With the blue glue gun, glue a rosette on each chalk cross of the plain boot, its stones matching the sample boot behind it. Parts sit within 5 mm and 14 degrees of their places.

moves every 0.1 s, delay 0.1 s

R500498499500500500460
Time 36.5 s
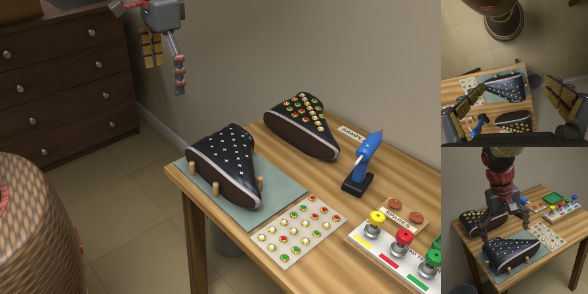C539 R471598431500600499452500588132e411464375

R504500499499498500460
R511504499496494500460
R523509500492489501500
R535514502488483501500
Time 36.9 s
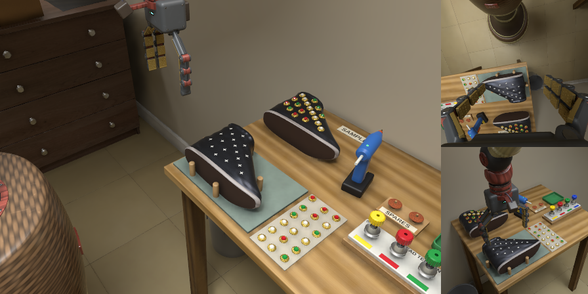C539 R476600432499600493444505583127e416467380

R544517502484479501460
R549519502483477500460
R551519502482476500461
R551519501482475500500
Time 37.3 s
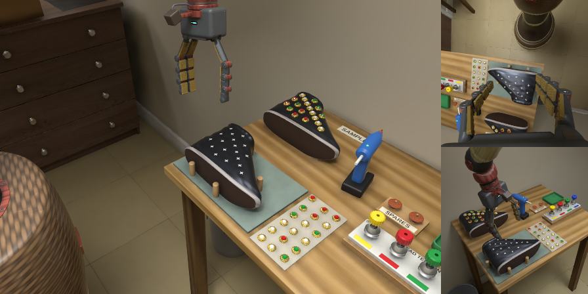C539 R497609433502595469420521556092e434480397

R551519501482474500500
R551519502482474500500
R552519503482475500500
R552519503482475499500
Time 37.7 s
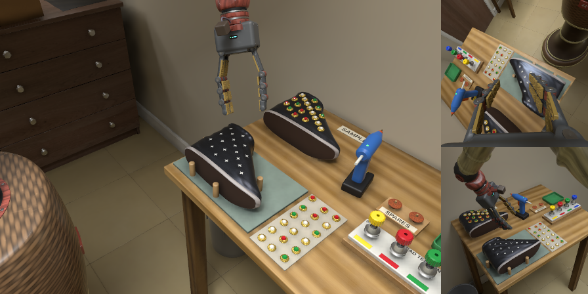C539 R520618434516584447405528516072e448497412

R552519502483474499500
R552519502483474500500
R552518503482474500500
R553519503482474500500
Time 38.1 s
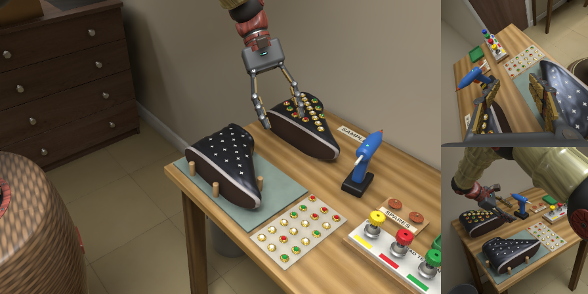C539 R543627436536569437407524472072e457516421

R553519503482474500500
R552521501482473500500
R549523498484475500500
R544524494486477500500
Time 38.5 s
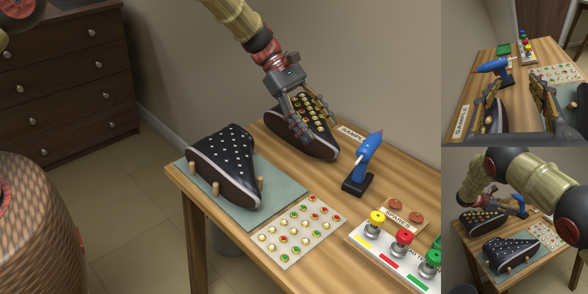C539 R566637436558553438424509436072e465533424

R534522492489482499500
R521516491493488499500
R510509494496493499500
R503501497
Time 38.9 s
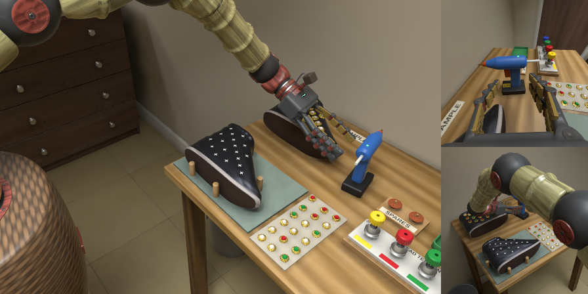C539 R577645433569545444437500422072e469542423

hold
hold
hold
hold
hold
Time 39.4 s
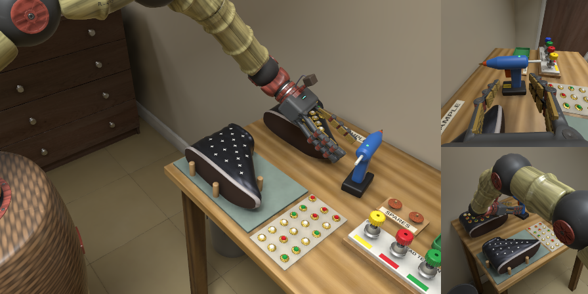C539 R577645433570545444437500422072e469542422

R499497497
R499496497
hold
hold
hold
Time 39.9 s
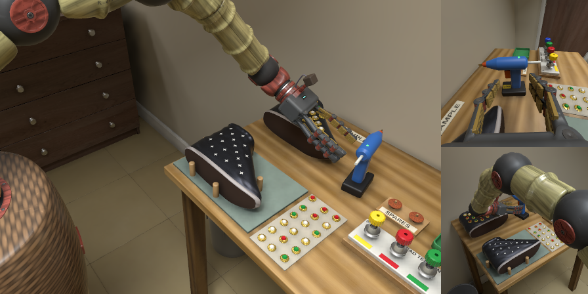C539 R577645433570545444437500422072e469541422

R507502493
R515506487501499500500
R520510482
R521510482500499500471
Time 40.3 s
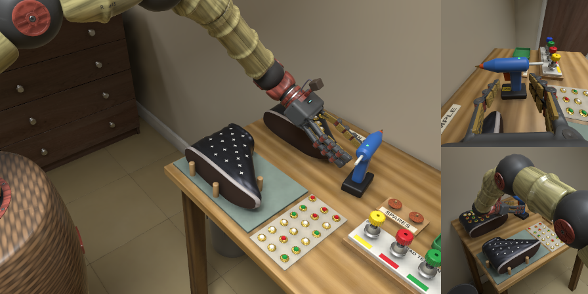C539 R582648428570546445438500422072e472544419

R518509484
R514506489500499500500
R507503493
hold
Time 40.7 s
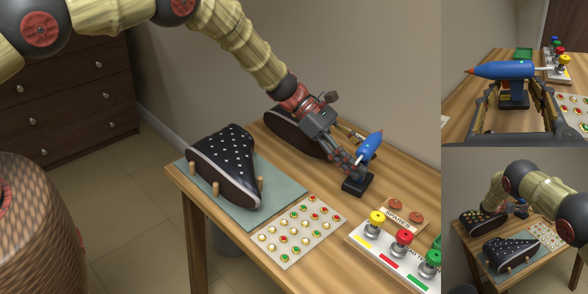C539 R589652424570546445438500421060e476549416

hold
hold
hold
hold
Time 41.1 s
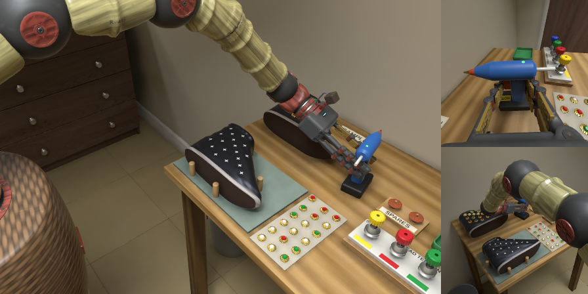C539 R589652424570546445439500421046e476549416

R498489499499500501500
R496478499498499502500
R489462501494498504500
R478454503490498507500
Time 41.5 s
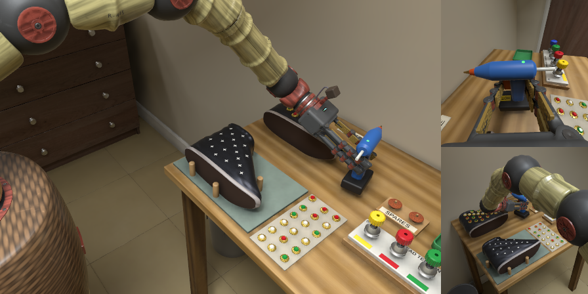C539 R586644424569546444440494420046e474541416

R464456507485497511500
R451464509480496514500
R442475511478495516500
R438482511477495517500
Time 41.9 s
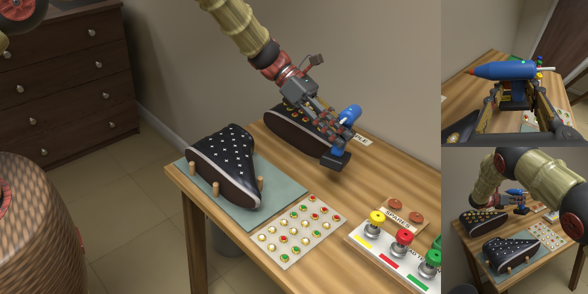C539 R567629428565543437450461422046e464526421

R437485511476495517500
R436485511476495516500
R436486512477495516500
R436488512477495517500
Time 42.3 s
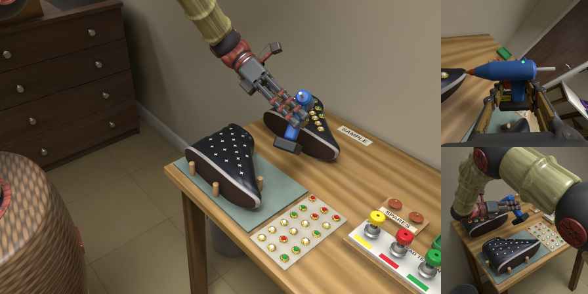C539 R539623434561535429471427438046e451520429

R435491511477496517500
R436495511479496515500
R442499510482496513500
R450503508484497511500
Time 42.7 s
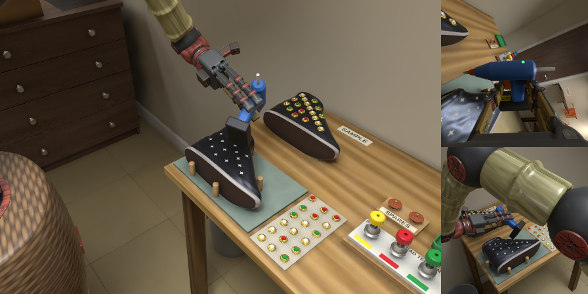C539 R513621440559527424494408463046e438519438

R463504505489498508500
R477503503493499505500
R489502501
R496502499
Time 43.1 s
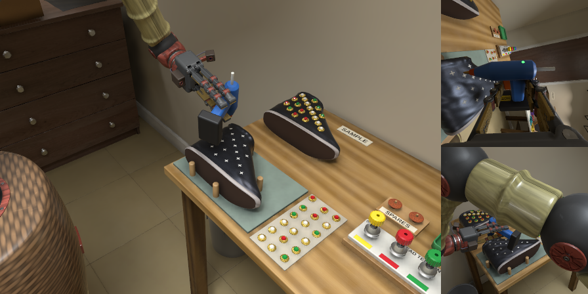C539 R502623443559523422502404473046e433521442

hold
hold
hold
R501502498499500501500
R502506497
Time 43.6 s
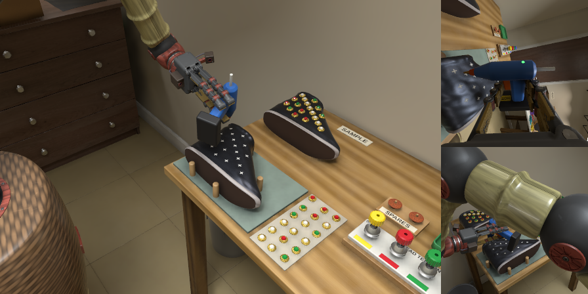C539 R501624442559523422502404473046e433522442

R503507496
R503505497
R501502497
hold
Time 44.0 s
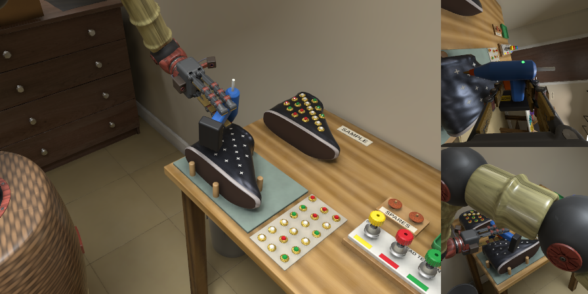C539 R503628442558523422503403474046e434525443

R499498499
R499498499500500500490
R500498499
hold
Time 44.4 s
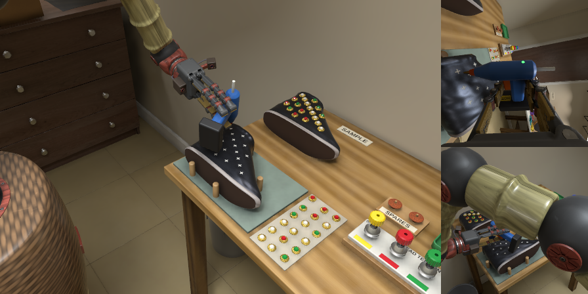C539 R503628442559523422503404474046e434525443

hold
R499498498500500500490
R499498498500500500490
R499497499500500500490
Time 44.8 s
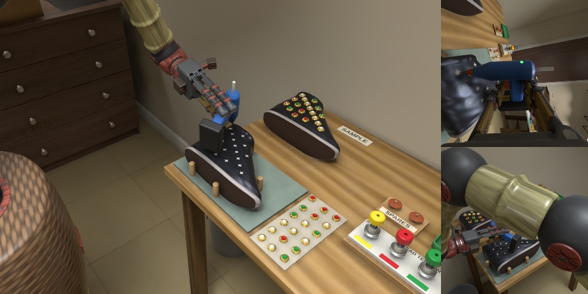C539 R503628441558523422503404474040e434525443

R500497499499500500490
R500498499499500500490
hold
hold
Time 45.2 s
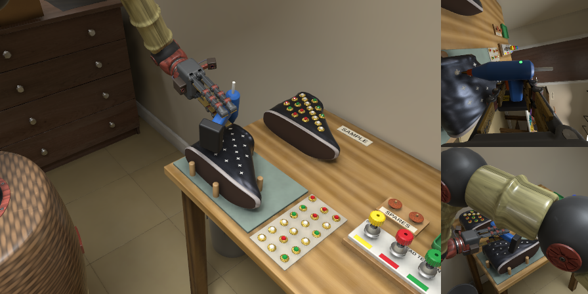C539 R503628442558522422503403474038e434525443

R499497498501500500510
R499496498501500500505
R499493498
R500491499
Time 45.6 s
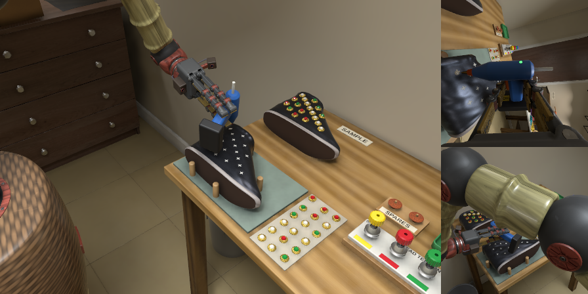C539 R503627441558523422503404473038e434524442

R500488499
R502486498500500499500
R513488496503501497500
R527492493507502495500
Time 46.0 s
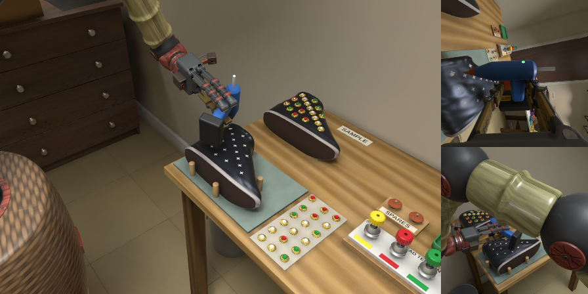C539 R504623441559523422501404473046e435521440

R543495490512503491500
R552498488516504488500
R558500488518505486500
R559503487520504485500
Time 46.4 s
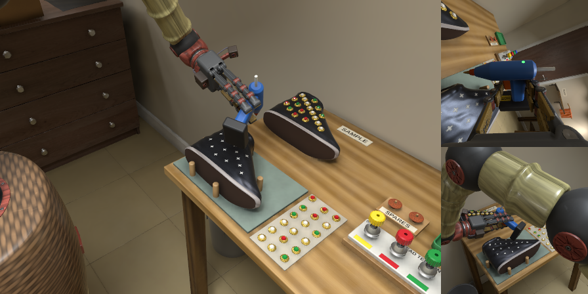C539 R523623437558530424485412455046e446521434

R559506487521504484500
R559507487522505484500
R560508488522505484500
R560508488522504483500
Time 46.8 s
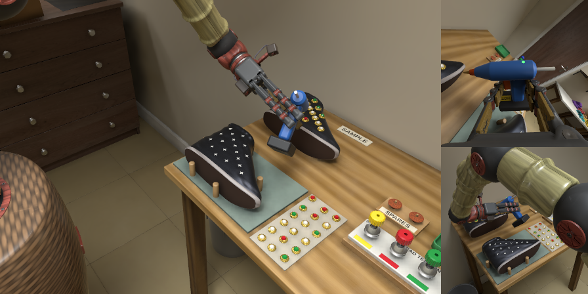C539 R550626432560538430462437433046e458525425

R559510487523504483500
R558511488523505484500
R553518489521505485500
R546528490519504485500
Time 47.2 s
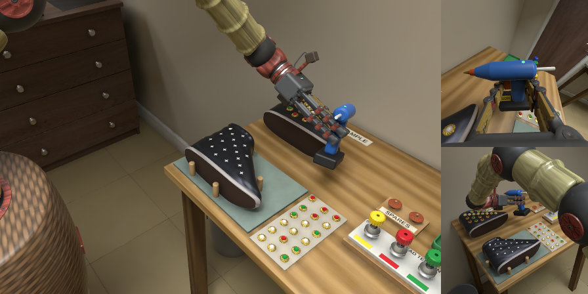C539 R576632426565545438444473422046e470533418

R532536493515502488500
R518538496511501492500
R507529498506500495500
R501519499503500498520
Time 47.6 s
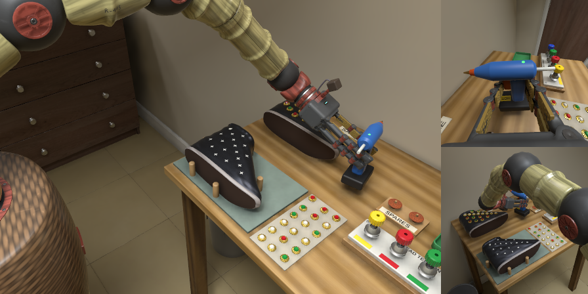C539 R589648423569546444438497421046e475547416

R499508500
hold
hold
hold
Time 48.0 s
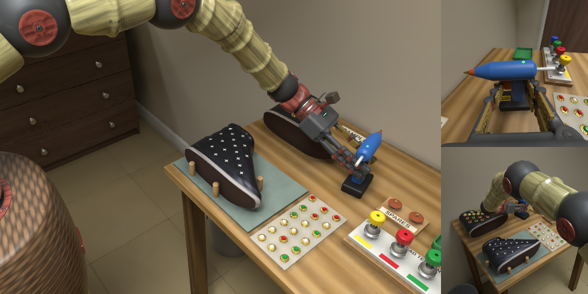C539 R589652423570546445438499421047e476549416

hold
hold
hold
hold
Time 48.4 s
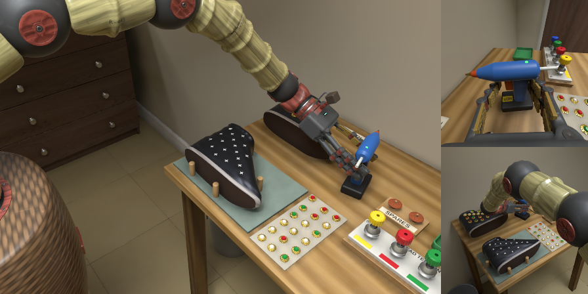C539 R589652424570546445439499421066e476549416

hold
R492494504
R484489510
R475483516
R469482516501500501460
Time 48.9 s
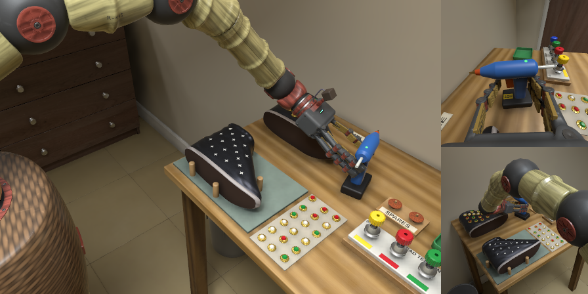C539 R584649427570546445439499421066e472544419

R468485505504500505460
R469492487506500509460
R467499468510499515500
R463505455513498520500
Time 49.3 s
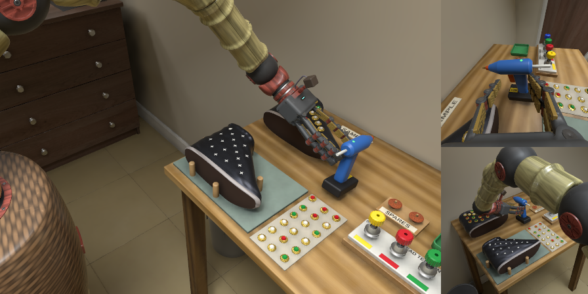C539 R570645427566556450440500420064e467526414

R460507448514498522463
R458508447515499523500
R457509447515499524500
R459509449515498524500
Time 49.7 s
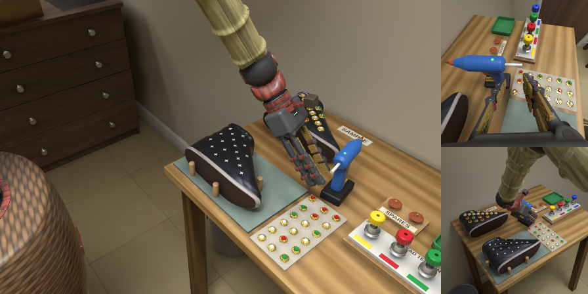C539 R553649406545583467443499418033e465505395

R463509453514498522500
R467508458512499519500
R469510461511499518500
R470517463511498517500
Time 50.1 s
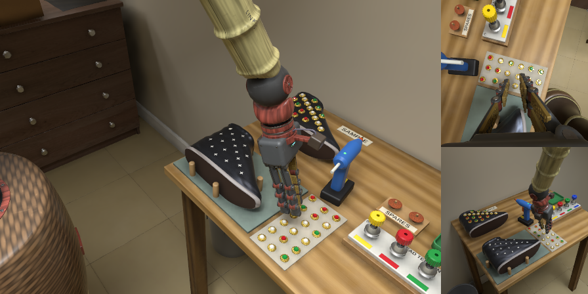C539 R536653387519597486445499416025e468498377

R475522468510499515500
R484520479507499510500
R491514490504499505500
R495508497501500502500
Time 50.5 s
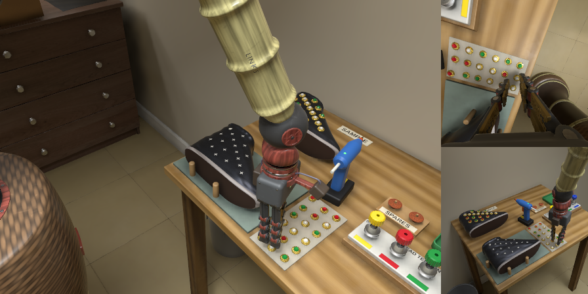C539 R527661376501600500447500415025e474502368

R498503500
hold
hold
hold
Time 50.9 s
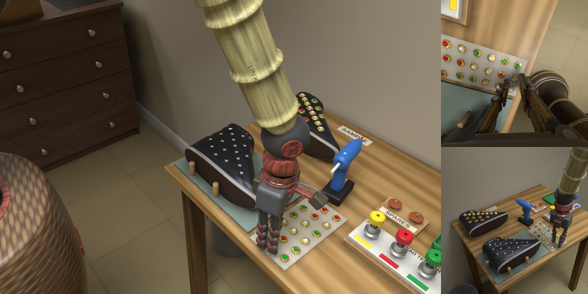C539 R527663376500600500447500415025e475503368

hold
hold
R498498501
R498498502
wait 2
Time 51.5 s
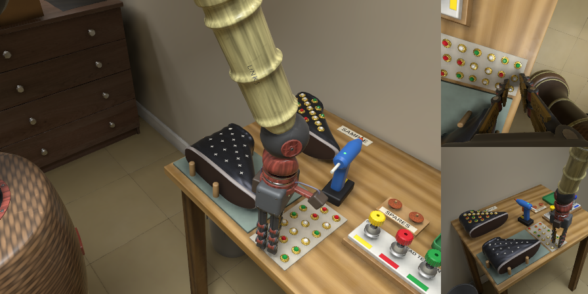C539 R527663376500600500447500415025e475503368

hold
R497503500
R496506500
R497506500
R499504500500500500490
